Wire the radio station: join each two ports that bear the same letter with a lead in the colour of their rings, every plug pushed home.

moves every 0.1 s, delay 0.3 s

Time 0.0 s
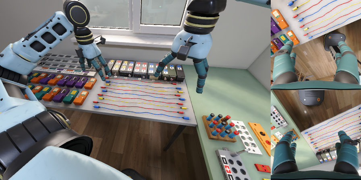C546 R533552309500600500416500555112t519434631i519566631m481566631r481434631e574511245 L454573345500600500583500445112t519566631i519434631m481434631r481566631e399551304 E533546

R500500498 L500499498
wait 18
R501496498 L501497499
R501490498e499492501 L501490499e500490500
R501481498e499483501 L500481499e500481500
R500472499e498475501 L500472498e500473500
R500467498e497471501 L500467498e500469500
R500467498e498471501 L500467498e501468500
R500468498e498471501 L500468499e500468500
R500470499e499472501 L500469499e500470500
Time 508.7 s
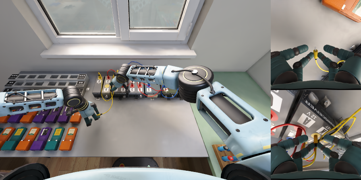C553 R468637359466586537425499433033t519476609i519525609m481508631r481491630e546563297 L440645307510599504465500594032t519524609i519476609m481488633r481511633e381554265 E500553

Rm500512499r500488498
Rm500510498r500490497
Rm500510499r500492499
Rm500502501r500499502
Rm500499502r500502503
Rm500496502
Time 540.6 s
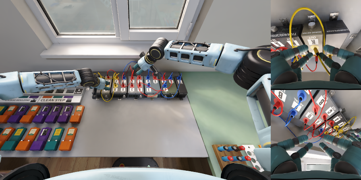C553 R505609365466587537426499433033t519476609i519525609m481517631r481483631e581545295 L447636355506588546401501512032t519524609i519476609m481484632r481515631e394553281 E500553

L498494495496500501500
L497492494494500501500
L496492494494500501500
hold
L499497497
L500498498
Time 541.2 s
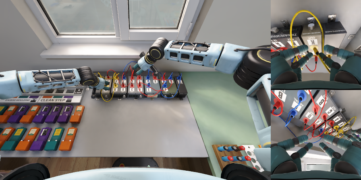C553 R505609365466587537426499433033t519476609i519525609m481517631r481483631e581545295 L446635353506590543401500512032t519524609i519476609m481484632r481515631e393552281 E500553

hold
hold
hold
L500499498498500500500
L500500497496500501500
L500500497495500501500
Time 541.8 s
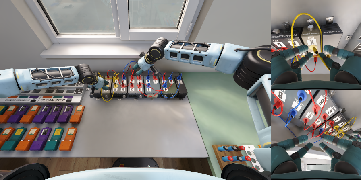C553 R505609365466587537426499433033t519476609i519525609m481517631r481483631e581545295 L445634353505592539401500512032t519524609i519476609m481484632r481515631e393552281 E500553

L500500497494500501500
L500500497496500501500
L500499498
hold
hold
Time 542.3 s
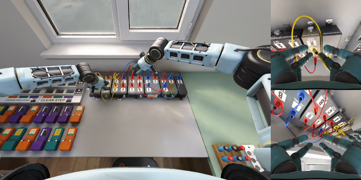C553 R505609365466587537426499433033t519476609i519525609m481517631r481483631e581545295 L445634352504594535401500512032t519524609i519476609m481484632r481515631e394551282 E500553

L500500498497500501500
L500501497495500501500
L500501497493500502500
L501501497493500501500
L501500497495500501500
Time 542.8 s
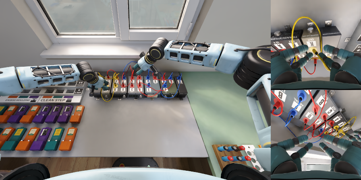C553 R505609365466587537426499433033t519476609i519525609m481517631r481483631e581545295 L445634352504594533401500512032t519524609i519476609m481484632r481515631e394551282 E500553

hold
hold
hold
hold
hold
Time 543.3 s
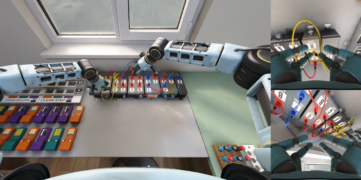C553 R505609365466587537426499433033t519476609i519525609m481517631r481483631e581545295 L445635351502597525401499512032t519524609i519476609m481484632r481515631e396551284 E500553

L501499500
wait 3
Lm500508500r500493500
Lm500509499r500491499
hold
Lm500506498r500493498
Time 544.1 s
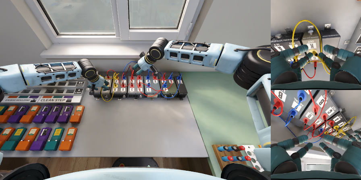C553 R505609365466587537426499433033t519476609i519525609m481517631r481483631e581545295 L445635351502597525401499512032t519524609i519476609m481484632r481515631e397551284 E500553

Lm500509496r500491497
Lm500513494r500488495
Lm500516492r500485493
Lm500518491r500483492
Lm500520489r500481490
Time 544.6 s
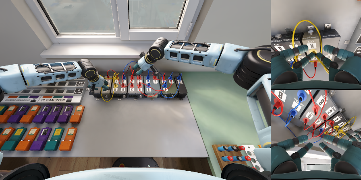C553 R505609365466587537426499433033t519476609i519525609m481517631r481483631e581545295 L445634351502597525401499512032t519524609i519476609m481490631r481509631e396551284 E500553

Lm500522488r500480489
hold
hold
hold
L500500500499500501500
L501498501496500501500
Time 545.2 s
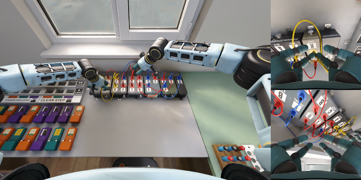C553 R505609365466587537426499433033t519476609i519525609m481517631r481483631e581545295 L445635351502597525401499512032t519524609i519476609m481491631r481508631e396551284 E500553

L501497503492500502500
L503495505487500503500e522498517
L503494507483500504500
L504493508481500504500m500503499r500497499
L505493508481500504500m500505499r500496498
L505495506483500503500m500508498r500493497
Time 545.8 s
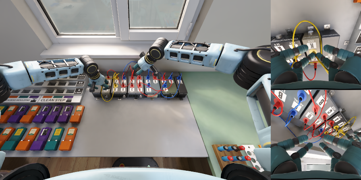C553 R505609365466587537426499433033t519476609i519525609m481517631r481483631e581545295 L445634352500599516401498513032t519524609i519476609m481491631r481508631e400551287 E500553

L504496504487500502500m500511497r500490496
Lm500513496r500487495
Lm500515494r500484493
L501500499499500501500
hold
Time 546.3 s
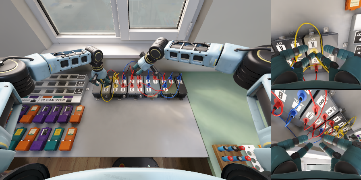C553 R505609365466587537426499433033t519476609i519525609m481517631r481483631e581545295 L446631354496600493401497513032t519524609i519476609m481492631r481510631e412553294 E500553

hold
hold
L501500501
L501500502
L502499504
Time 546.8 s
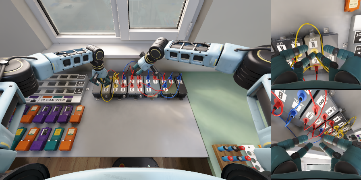C553 R505609365466587537426499433033t519476609i519525609m481517631r481483631e581545295 L447631355495599491401497513032t519524609i519476609m481492632r481509631e414553295 E500553

L503499504
L504500505
L503500504
L502500503
hold
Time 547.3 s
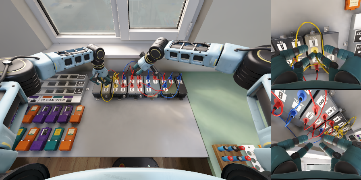C553 R505609365466587537426499433033t519476609i519525609m481517631r481483631e581545295 L448631356495599491401497513032t519524609i519476609m481492632r481509631e416553295 E500553

L501501500
hold
hold
Lm500503497r500495498
Lm500505495r500493497
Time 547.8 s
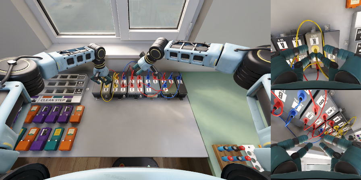C553 R505609365466587537426499433033t519476609i519525609m481517631r481483631e581545295 L448631357495599491401497513032t519524609i519476609m481492632r481509631e418554296 E500553

Lr500491496
Lm500509494r500489495
Lm500512494r500487494
Lm500515494r500486494
hold
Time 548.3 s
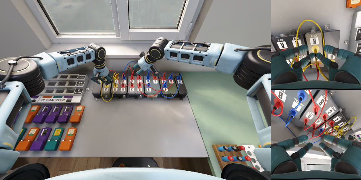C553 R505609365466587537426499433033t519476609i519525609m481517631r481483631e581545295 L448631357495599491401496513032t519524609i519476609m481490630r481508630e418554296 E500553

L500500498
Lm500500501r500502501
L500501498
L500502497
L500503497
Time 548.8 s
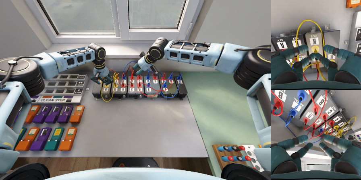C553 R505609365466587537426499433033t519476609i519525609m481517631r481483631e581545295 L448631357495599491401496513032t519524609i519476609m481493629r481505630e418554296 E500553

L500502496
L499501498
L499500500
L500500501
L502500501
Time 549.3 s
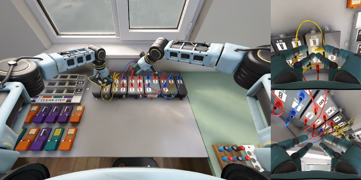C553 R505609364466587537426499433033t519476609i519525609m481517631r481483631e581545295 L448632356495599491401496513032t519524609i519476609m481492630r481507630e418554296 E500553

L503499499
hold
L501499497
L499499498
hold
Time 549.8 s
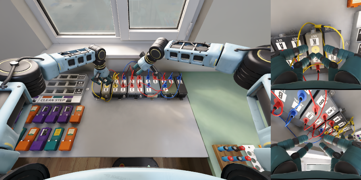C553 R505609364466587537426499433033t519476609i519525609m481517631r481483631e581545295 L449632357495599491401496513032t519524609i519476609m481492630r481507630e418555296 E500553

hold
hold
Lm500498501r500503501
Lm500492501r500508501
hold
Lr500506500
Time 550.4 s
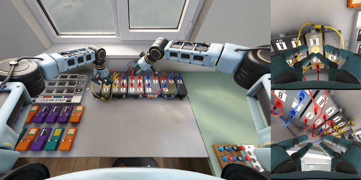C553 R505609364466587537426499433033t519476609i519525609m481517631r481483631e581545295 L448632357495599491401496513032t519524609i519476609m481492630r481507630e418555296 E500553

hold
hold
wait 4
R497499497501500500500 L500496495
R493500495501499501500 L499492491500499499500
R487501492503496504500 L498487482502496495500
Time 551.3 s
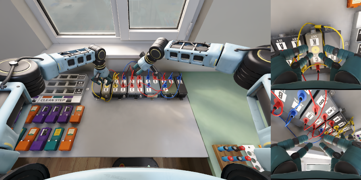C553 R505609364466587537426499433033t519476609i519525609m481517631r481483631e581545295 L448632357495599491401496513032t519524609i519476609m481485631r481515631e418555296 E500553

R482502489505492507500 L497483475503492490500e460486482
R479502488507490509500 L496484469505486482500e447490472
R479502488507489510500 L496489467506481477500e442496463
R480503489507488511500 L496496466507478473500e441504455
R481503490507488511500 L496501467508476471500
